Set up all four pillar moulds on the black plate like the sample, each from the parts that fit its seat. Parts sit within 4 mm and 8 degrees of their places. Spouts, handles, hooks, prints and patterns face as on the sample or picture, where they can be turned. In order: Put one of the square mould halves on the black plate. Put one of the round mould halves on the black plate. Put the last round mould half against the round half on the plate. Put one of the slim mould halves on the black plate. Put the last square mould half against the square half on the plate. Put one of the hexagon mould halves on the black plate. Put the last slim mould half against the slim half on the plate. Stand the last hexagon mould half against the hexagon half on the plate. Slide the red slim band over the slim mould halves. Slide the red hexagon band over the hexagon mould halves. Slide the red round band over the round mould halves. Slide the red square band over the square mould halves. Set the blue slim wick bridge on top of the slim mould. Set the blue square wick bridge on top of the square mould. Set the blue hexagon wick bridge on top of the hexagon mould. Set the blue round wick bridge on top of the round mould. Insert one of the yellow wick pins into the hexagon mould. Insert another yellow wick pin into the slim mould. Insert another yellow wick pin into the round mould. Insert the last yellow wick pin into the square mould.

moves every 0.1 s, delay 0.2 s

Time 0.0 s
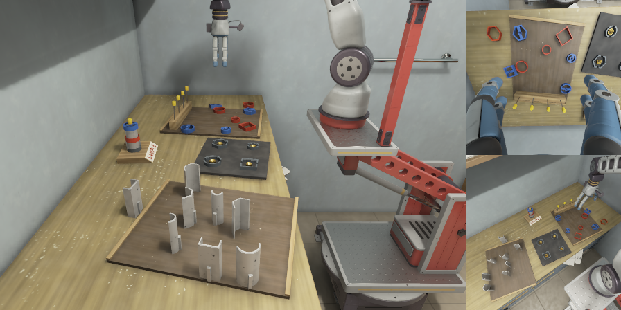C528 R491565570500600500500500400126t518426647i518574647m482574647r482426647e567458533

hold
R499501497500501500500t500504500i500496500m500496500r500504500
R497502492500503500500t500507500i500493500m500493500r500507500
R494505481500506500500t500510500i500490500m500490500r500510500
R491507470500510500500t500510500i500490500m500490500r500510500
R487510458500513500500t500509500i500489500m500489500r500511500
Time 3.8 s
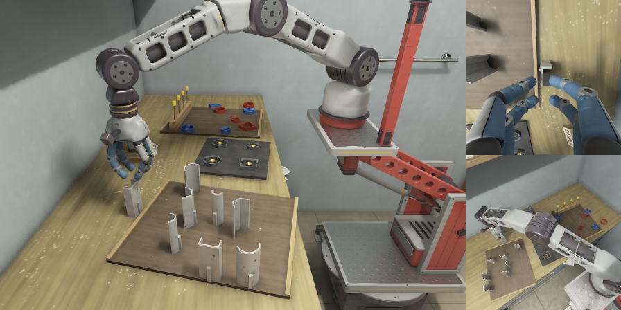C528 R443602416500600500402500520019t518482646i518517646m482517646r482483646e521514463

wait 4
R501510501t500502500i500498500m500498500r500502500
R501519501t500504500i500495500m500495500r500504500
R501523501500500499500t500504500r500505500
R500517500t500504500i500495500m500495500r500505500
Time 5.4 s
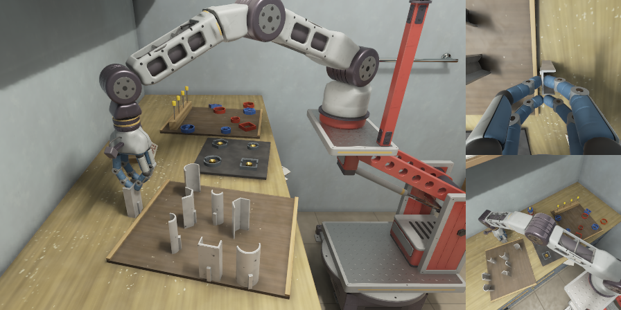C528 R443610416501600500402501521000t518491647i518507647m482507647r482493647e519517463

Rt500516491i500477486m500478487r500522487
Rt500516492i500477487m500477487r500523487
hold
R500496500
R500491500
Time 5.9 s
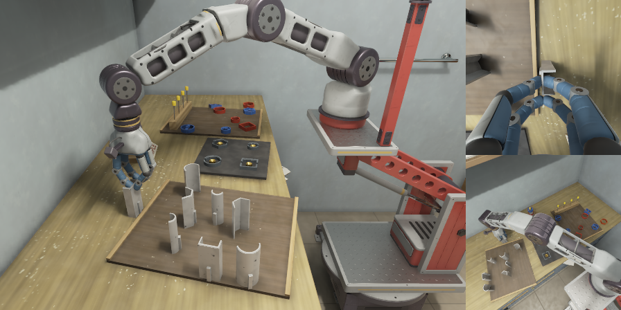C528 R443610416501600500402501521000t518492646i518506646m482505646r482495645e519517463

R502483501
R505476504
R513469509
R523468516
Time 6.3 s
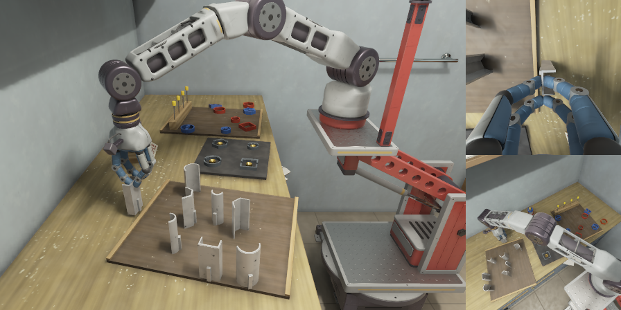C528 R443607416501600500402501521000t518492646i518506646m482505646r482495645e520515463

R532467522500499500500
R536467526
R537467526
R536469525
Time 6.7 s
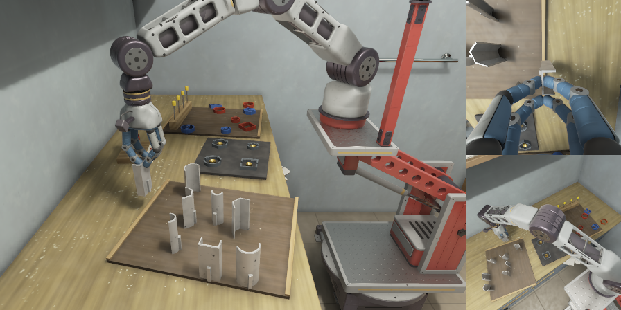C528 R451595422500600500402500520000t518492646i518506646m482505646r482495645e527498468

R536475525500499499500
R538486527
R541495529500499500500
R544500530
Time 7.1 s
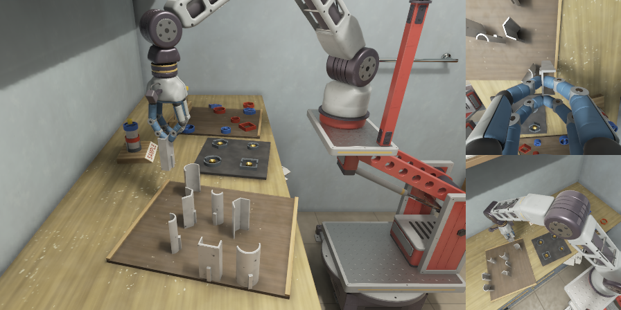C528 R466582432500600500402500519000t518492646i518506646m482505646r482495645e540480477

R544503530500499500500
R541508528
R539513528
R540518528500499499500
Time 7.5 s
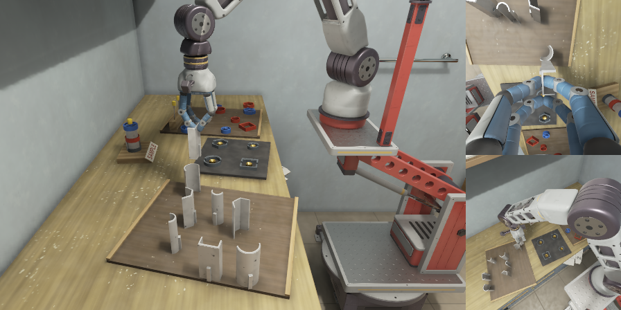C528 R483582444500600499402500518000t518492646i518506646m482505646r482495645e553468485

R541521529
R542523529
R542523529501499500500
R542522529
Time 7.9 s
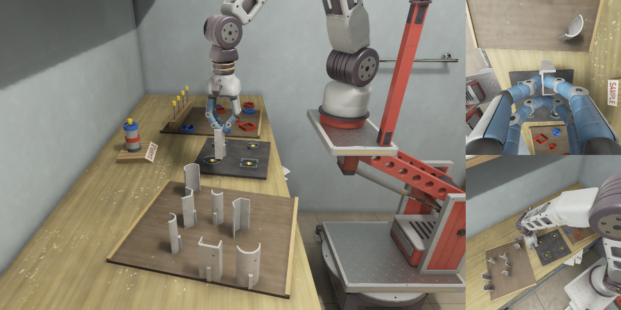C528 R499588456500600499401500517000t518492646i518506646m482505646r482495645e561462491

R538520526500499500500
R532518523
R523513517
R515509511
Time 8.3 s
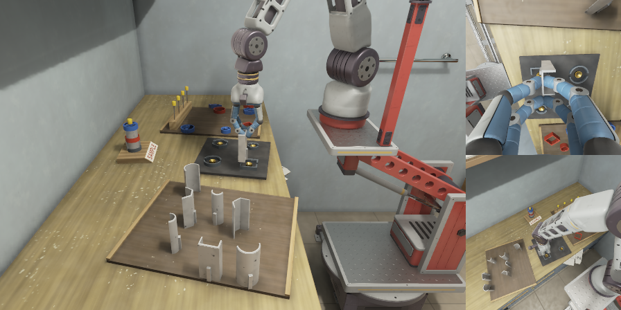C528 R516597467500600500401500516000t518492646i518506646m482505646r482495645e566459495

R508505505
R503502502
hold
R500500500
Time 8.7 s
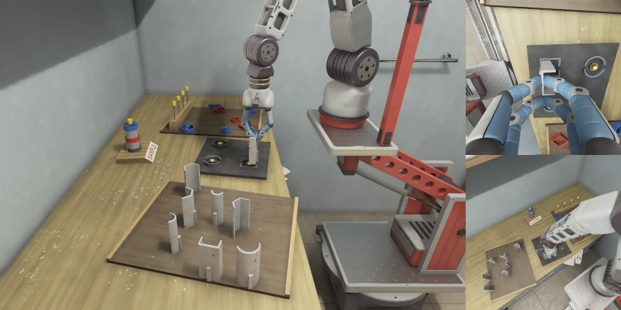C528 R523601472500600499401500516000t518493646i518506646m482505646r482495645e568458496

hold
hold
hold
hold
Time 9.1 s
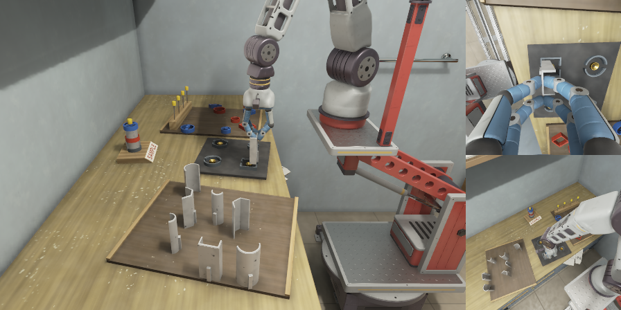C528 R523602473500600500401500516000t518493646i518506646m482505646r482495645e568458496

R500501500
R499503500501500501500
R499505500
R499505499
R500506500
R500506500
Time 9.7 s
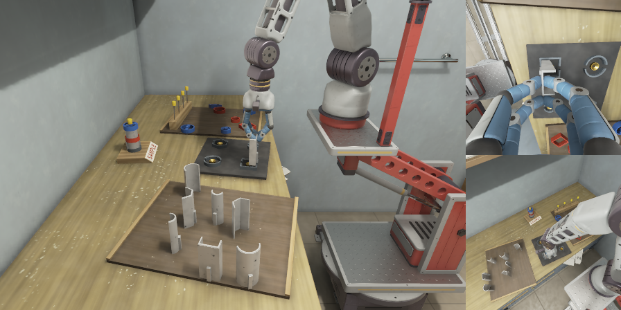C528 R523603473499600500401499516000t518493646i518506646m482505646r482495645e567459495

R500506500
R500505500
R500505500
R500504500
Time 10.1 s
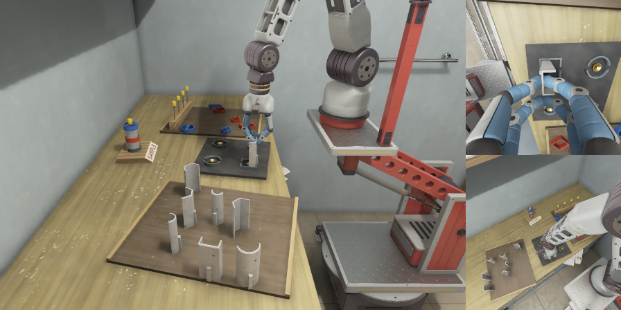C528 R523605472499600500401499516000t518493646i518506646m482505646r482495645e565460494

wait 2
R500500500t500513493i500481490m500482490r500518490
Rt500505498i500493497m500493497r500507497
Rt500499500i500501500m500501500r500499500
R500499500
R500498500t500499500
R500495500t500499500i500500499m500500499r500500499
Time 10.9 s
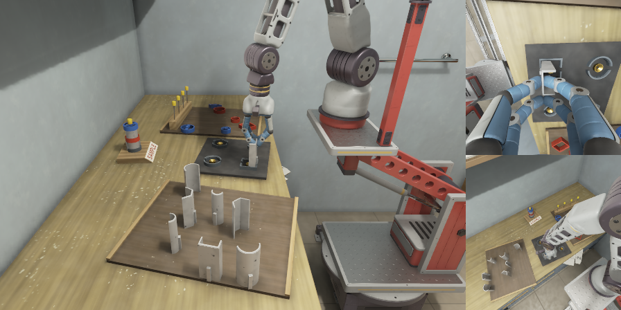C528 R523607473499600500401499516000t518492646i518507646m482506646r482494646e563460493

R500490500t500498500i500502500m500502500r500498500
R500486499t500493500i500508500m500507500r500493500
R500484492500502500500t500492500i500510500m500509501r500491501
R499485482500505500500t500494500i500508500
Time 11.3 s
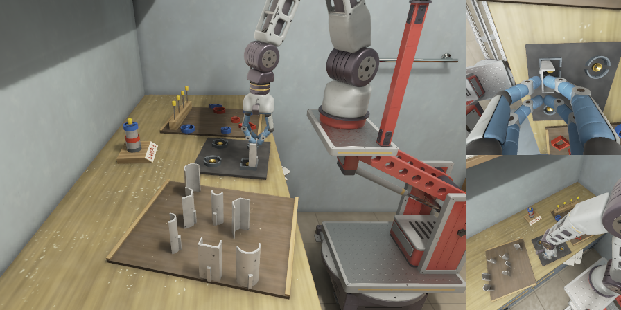C528 R523604472499600500401499516003t518490646i518508646m482507646r482492646e565459494

R498491467500510500500t500498500m500505500
R497497455500514500500m500503500r500498500
R498501446500516500500
R498501442500517500500r500499500
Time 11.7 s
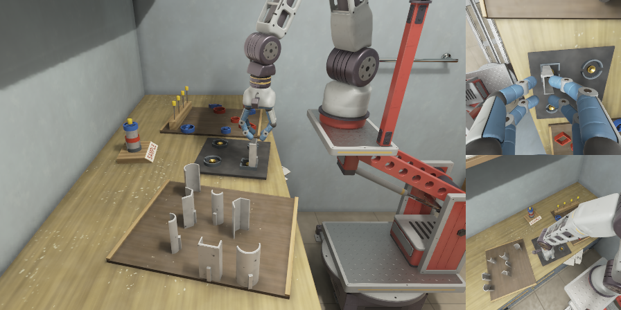C528 R523599466499600500403499523019t518482646i518517646m482516647r482484647e569458493

R497502440499518500500
R497501440499518500500
R497501440499518500500
R497501440499518500500
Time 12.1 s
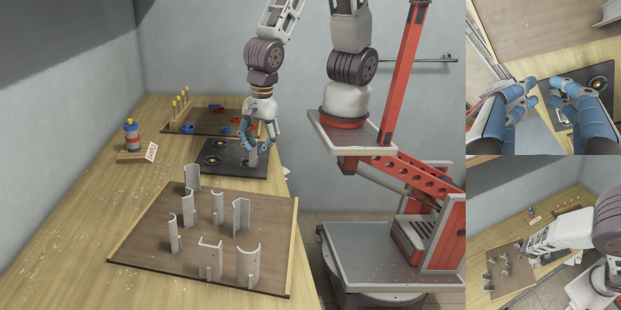C528 R522599443499600501411499545019t518483646i518518646m482517646r482483646e566462482

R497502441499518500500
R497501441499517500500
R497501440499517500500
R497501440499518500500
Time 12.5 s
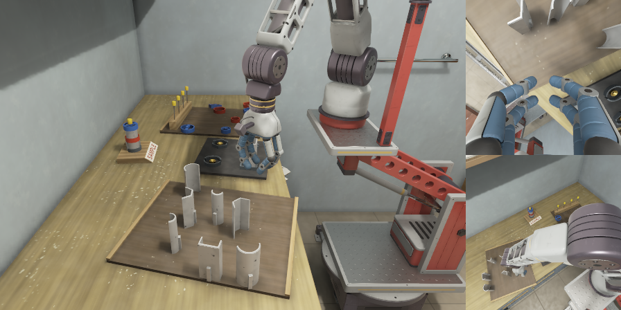C528 R520600419499600501425499566019t518483646i518518646m482517646r482483647e564469468

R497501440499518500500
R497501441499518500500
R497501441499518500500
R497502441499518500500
